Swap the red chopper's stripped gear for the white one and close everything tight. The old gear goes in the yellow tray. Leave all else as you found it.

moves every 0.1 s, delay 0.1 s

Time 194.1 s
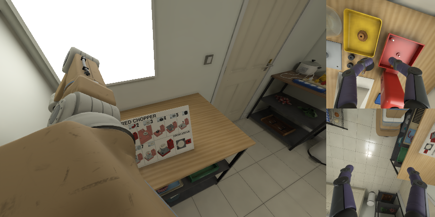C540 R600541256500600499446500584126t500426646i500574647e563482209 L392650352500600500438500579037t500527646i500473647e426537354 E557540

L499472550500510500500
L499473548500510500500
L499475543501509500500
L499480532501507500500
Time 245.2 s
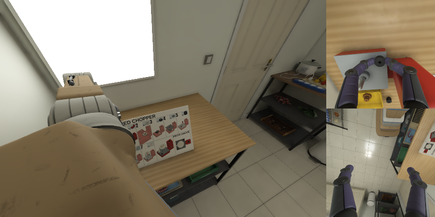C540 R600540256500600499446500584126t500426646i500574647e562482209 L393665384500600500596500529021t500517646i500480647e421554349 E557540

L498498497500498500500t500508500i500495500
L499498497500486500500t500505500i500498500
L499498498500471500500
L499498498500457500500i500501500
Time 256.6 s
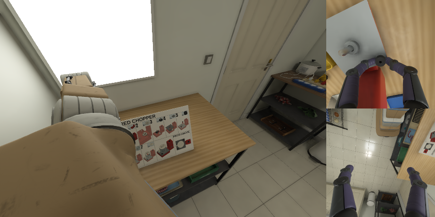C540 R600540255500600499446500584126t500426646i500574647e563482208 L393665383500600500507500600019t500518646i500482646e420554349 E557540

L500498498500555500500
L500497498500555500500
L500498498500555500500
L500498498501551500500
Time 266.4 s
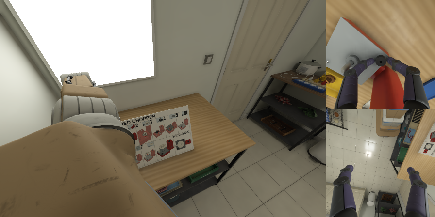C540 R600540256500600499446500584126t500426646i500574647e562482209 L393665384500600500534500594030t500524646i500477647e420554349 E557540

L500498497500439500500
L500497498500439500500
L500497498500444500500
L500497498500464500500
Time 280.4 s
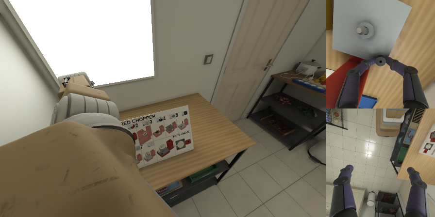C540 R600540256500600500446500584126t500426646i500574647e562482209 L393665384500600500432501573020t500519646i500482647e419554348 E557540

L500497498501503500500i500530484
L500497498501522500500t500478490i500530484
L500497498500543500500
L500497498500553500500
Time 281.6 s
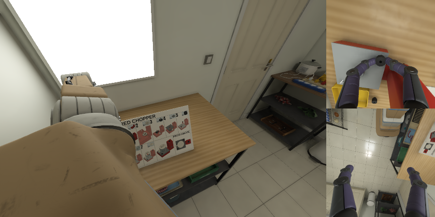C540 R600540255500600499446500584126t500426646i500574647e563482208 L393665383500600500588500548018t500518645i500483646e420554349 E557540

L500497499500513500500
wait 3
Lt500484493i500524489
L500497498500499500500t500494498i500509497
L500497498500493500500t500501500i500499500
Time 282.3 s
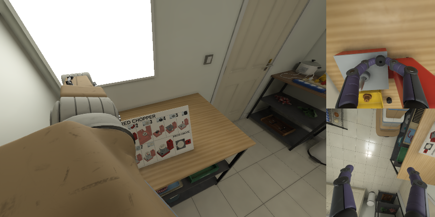C540 R600540256500600500446500584126t500426646i500574647e563482209 L393665383500600500596500530018t500518645i500483646e420554349 E557540

L500497498500485500500t500503500i500497500
L499497498501467500500t500505500i500496500
L500498498500449500500t500506500i500495500
L500498498500441500500t500503500i500496500
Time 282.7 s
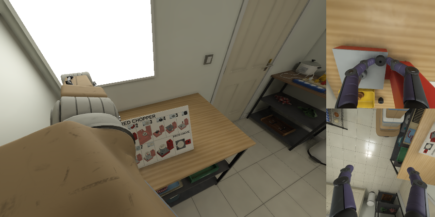C540 R600540256500600499446500584126t500426646i500574647e562482209 L393665384500600500585500553025t500521646i500479647e420554349 E557540

L499498497500440500500t500501500i500498500
L500498497500440500500
L500498498500440500500
L500497498500439500500
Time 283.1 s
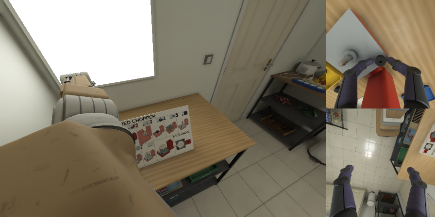C540 R600540256500600499446500584126t500426646i500574647e562482209 L393665384500600500515500599032t500524646i500476647e419554348 E557540

L500497498500443500500
L500497498500463500500
hold
hold
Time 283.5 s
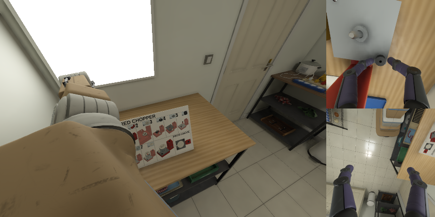C540 R600540256500600499446500584126t500426646i500574647e562482209 L393665384500600500443500582032t500524646i500476647e419554348 E557540

hold
Lt500496500i500505500
hold
Lt500496500i500505500
Lt500496500i500505500
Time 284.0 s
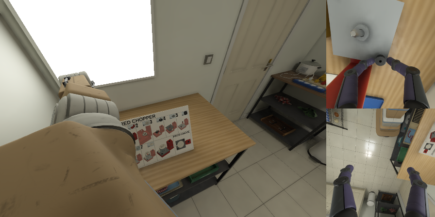C540 R600540256500600499446500584126t500426646i500574647e562482209 L393665384500600500442500582026t500521646i500479647e419554348 E557540

Lt500496500i500506500
Lt500499500i500502499
Lt500493497i500513495
Lt500485493i500525488
Lt500479490i500532483
Lt500480491i500531484
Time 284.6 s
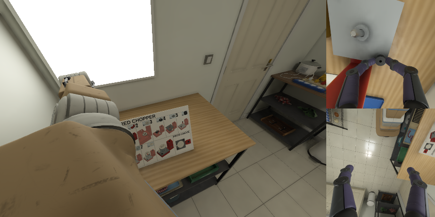C540 R600540256500600499446500584126t500426646i500574647e562482209 L393665384500600500442500582019t500518645i500482646e419554348 E557540

L499497498501511500500
L499497498501531500500
L500497498500545500500
L500497498500551500500
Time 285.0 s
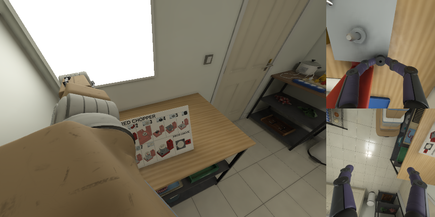C540 R600540256500600499446500584126t500426646i500574647e562482209 L393665384500600500460500592018t500517645i500483646e419554348 E557540

L499497498500546500500
L499497498501536500500
L500497498501526500500
L500498498500498500500
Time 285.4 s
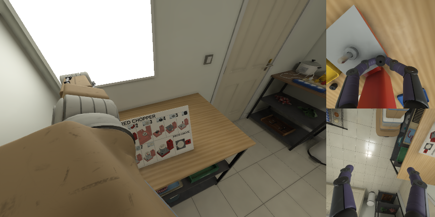C540 R600540255500600499446500584126t500426646i500574647e562482208 L393665383500600500522500597018t500517645i500483646e419554348 E557540

hold
hold
hold
hold
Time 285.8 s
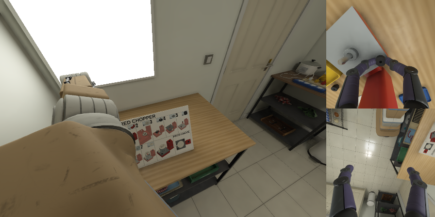C540 R600540256500600500446500584126t500426646i500574647e562482209 L393665384500600500520500598018t500517645i500483646e419554348 E557540

Lt500483493i500526488
Lt500493497i500512496
Lt500501500i500499500
Lt500503500i500497500
Lt500504500i500496500
Lt500508500i500492500
Lt500506500
Li500496500
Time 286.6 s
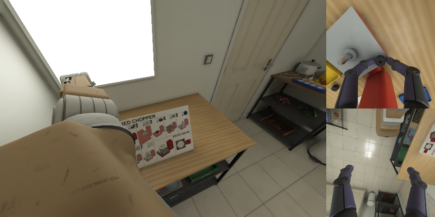C540 R600540256500600499446500584126t500426646i500574647e562482209 L393665384500600500521500598028t500523645i500478646e419554348 E557540

L500496498t500501501
L499488498
L499477497
L501474493500497500500
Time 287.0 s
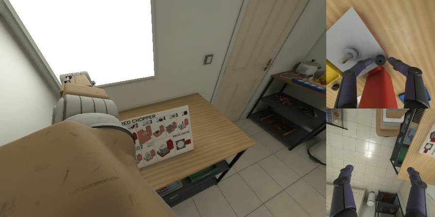C540 R600540256500600499446500584126t500426646i500574647e563482209 L393664384500600500521500598036t500527646i500474646e420552349 E557540

L503477486500493500500
L506487473500486499500
L509497461500480499500
L513504454500477500500
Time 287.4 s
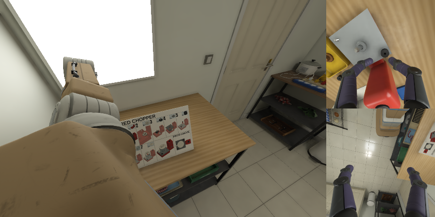C540 R600540255500600499446500584126t500426646i500574647e562482209 L394656378500600500510500599036t500527646i500474646e424542353 E557540

L517508451499477500500
L521509453499479499500
L523510453500480499500
L524510453500480500500
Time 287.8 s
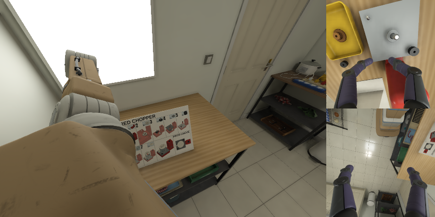C540 R600540256500600499446500584126t500426646i500574647e562482209 L401659359500600500477500597036t500527646i500474646e426538354 E557540

L524510453499481500500
L524510455499482499500
L524511455500481499500
L519509463500484500500
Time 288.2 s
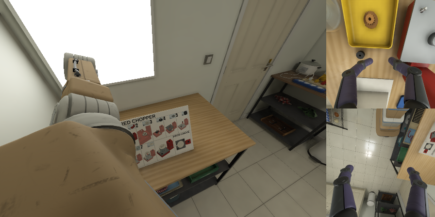C540 R600540256500600499446500584126t500426646i500574647e562482209 L411664340500600500451500587036t500527646i500474646e424541353 E557540

L513506474499489500500
L508503484499494500500
L504501492500498500500
hold
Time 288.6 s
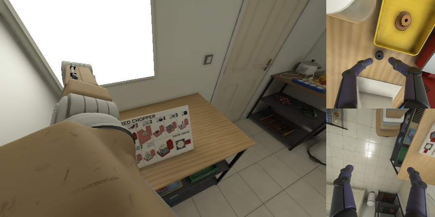C540 R600540256500600500446500584126t500426646i500574647e562482209 L418667329500600500436500577036t500527646i500474646e421546351 E557540

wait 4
L499499499
hold
hold
L499507499500499500500
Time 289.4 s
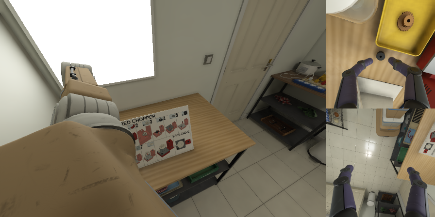C540 R600540256500600499446500584126t500426646i500574647e562482209 L418668328500600500436500577036t500527646i500474646e421546351 E557540

L499515499
L500517499
L500513499
L500506499
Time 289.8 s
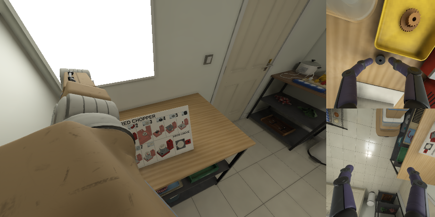C540 R600540256500600500446500584126t500426646i500574647e562482209 L418674328500600500435501576036t500527646i500474646e419550349 E557540

hold
hold
Lt500494500i500505500
hold
Lt500494500
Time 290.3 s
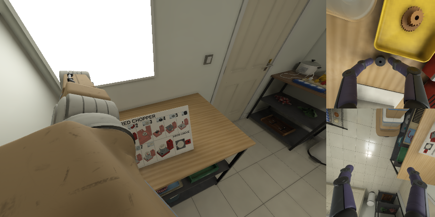C540 R600540256500600500446500584126t500426646i500574647e562482209 L418675328500600500435500576031t500524646i500476646e418552348 E557540

Lt500494500i500505500
Lt500494500i500505500
Lt500494500i500505500
Lt500497498i500505498
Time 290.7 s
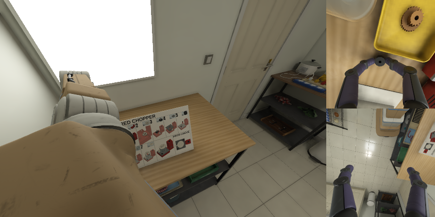C540 R600540256500600499446500584126t500426646i500574647e562482209 L418675328500600500435500576021t500518647i500480647e418552348 E557540

Lt500492496i500512495
Lt500488494i500519492
Lt500487495i500519493
Lt500487495
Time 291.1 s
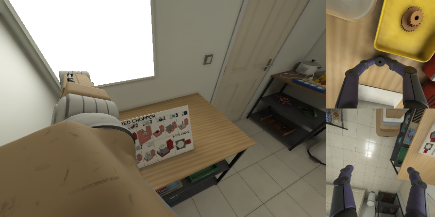C540 R600540256500600499446500584126t500426646i500574647e562482209 L418675328500600500435500576019t500516646i500481646e418552348 E557540

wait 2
L500494499i500519493
L499488499500498500500
L496479502500490500500
L491473506500481500500
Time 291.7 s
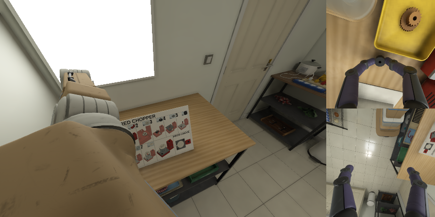C540 R600540256500600499446500584126t500426646i500574647e562482209 L418673328500600500435500576019t500516646i500481646e419550349 E557540

L483475509500468500500
L476480511501458500500
L471486510501455499500
L469488511500453499500
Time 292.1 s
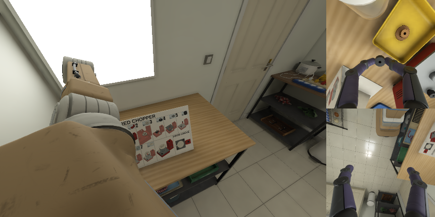C540 R600540256500600499446500584126t500426646i500574647e562482209 L411663332500600500409500542018t500516646i500481646e422542352 E557540

L470489511500453500500
L470490512500453500500
L470490513500452500500
L471490514500452500500
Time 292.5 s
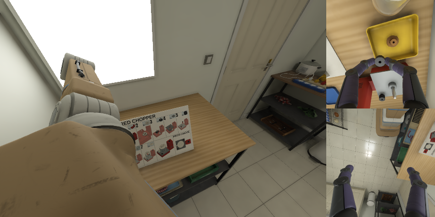C540 R600540256500600499446500584126t500426646i500574647e562482209 L399659337500600500403500475018t500516646i500481646e422541352 E557540

L472490515501452500500
L472490516501452500500
L473490516500455500500
L475490515500457500500
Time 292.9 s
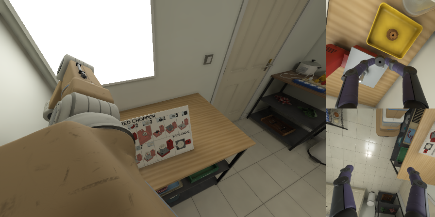C540 R600540256500600500446500584126t500426646i500574647e562482209 L387655344501600500443500418018t500516646i500481646e421542351 E557540

L479492512500464500500
L485494507501474500500
L491496503501485501500
L496498501501493501500
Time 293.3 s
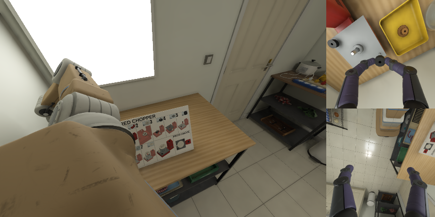C540 R600540256500600499446500584126t500426646i500574647e563482209 L378653350501600500490500400018t500516646i500481646e418545349 E557540

hold
hold
hold
L500499498
L500501497
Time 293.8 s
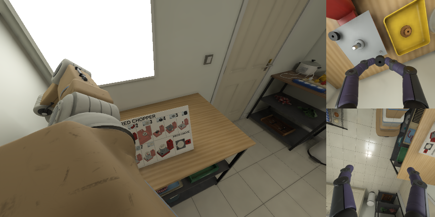C540 R600540256500600500446500584126t500426646i500574647e563482209 L377652350500600500497500400018t500516646i500481646e418545349 E557540

L501503497
L501504498
L500504499
L500504499
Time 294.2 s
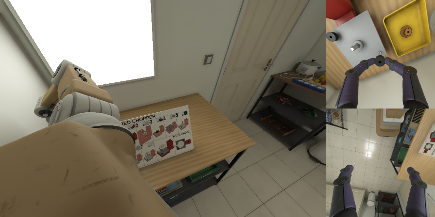C540 R600540256500600500446500584126t500426646i500574647e563482209 L377654350500600500497500400018t500516646i500481646e417546348 E557540

L500504498
L500504498
L500504499
L500504499
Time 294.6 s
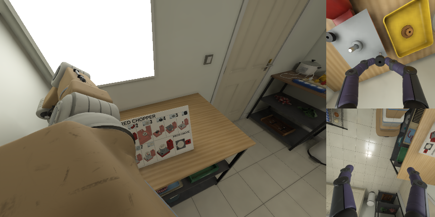C540 R600540256500600499446500584126t500426646i500574647e563482209 L377656350500600500497500400018t500516646i500481646e417547348 E557540

L500504499
L500504498
L500504498
L500504499
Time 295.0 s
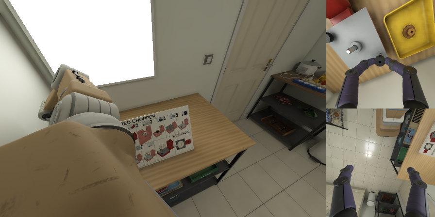C540 R600540256500600500446500584126t500426646i500574647e563482209 L377659350500600500497500400018t500516646i500481646e416549347 E557540

L499504499
L499503498
L500503498
L500504499
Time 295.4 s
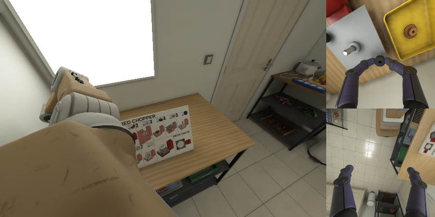C540 R600540256500600499446500584126t500426646i500574647e563482209 L377661350500600500497500400018t500516646i500481646e415551346 E557540

L500504499
L500504498
L500504498
L500504499
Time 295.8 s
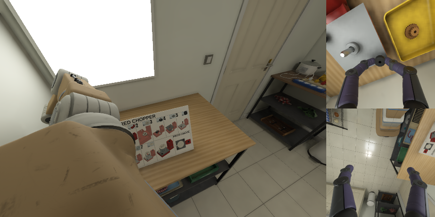C540 R600540256500600500446500584126t500426646i500574647e563482209 L377663350500600500497500400018t500516646i500481646e415552345 E557540

L500503499
L500500499500500500500
L500498499
hold
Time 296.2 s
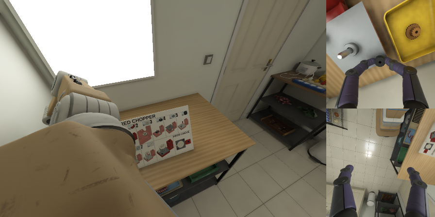C540 R600540256500600500446500584126t500426646i500574647e562482209 L377665350500600500496500400018t500516646i500481646e414553345 E557540

hold
hold
hold
hold
L499499499500524500500
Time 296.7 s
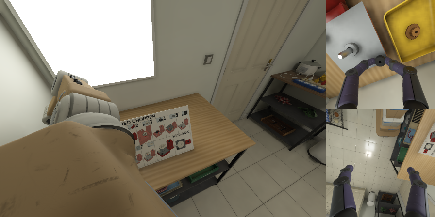C540 R600540256500600499446500584126t500426646i500574647e562482209 L377665350500600500497500400018t500517646i500481646e414553345 E557540

L499499499500548500500
L499499499500557500500
L499499499500557500500
L499499499500558500500
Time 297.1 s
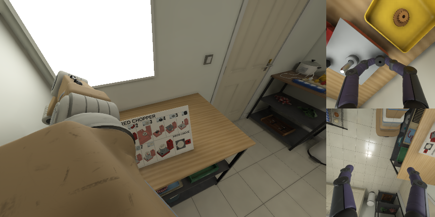C540 R600540256500600500446500584126t500426646i500574647e562482209 L377665350500600500445500417018t500517646i500481646e414553345 E557540

L499499499500558500500
L500499499500558500500
L500499499500558500500
L500499499501559500500
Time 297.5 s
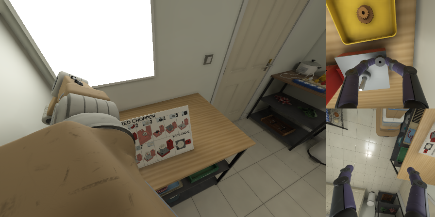C540 R600540256500600499446500584126t500426646i500574647e562482209 L377665350500600500401500486018t500516646i500481646e414554345 E557540

L500499499501559500500
L500499499500558500500
L500499499500559500500
L500499499500558500500
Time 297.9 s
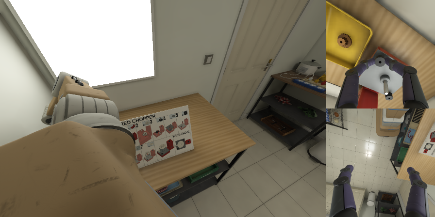C540 R600540256500600499446500584126t500426646i500574647e562482209 L377665351500600500424500565018t500516646i500481646e415554345 E557540

L500499499500559500500
L501499499501558500500
L501499499501557500500
L501499499500557500500
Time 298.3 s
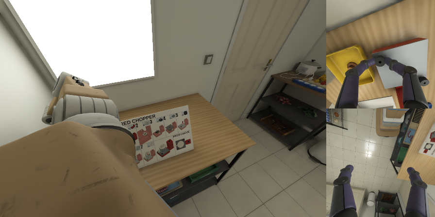C540 R600540256500600499446500584126t500426646i500574647e562482209 L377665351500600500500500600018t500516646i500481646e415555345 E557540

L500499498500559500500
L500499498500558500500
L500499498501558500500e503506501
L500499498501558500500
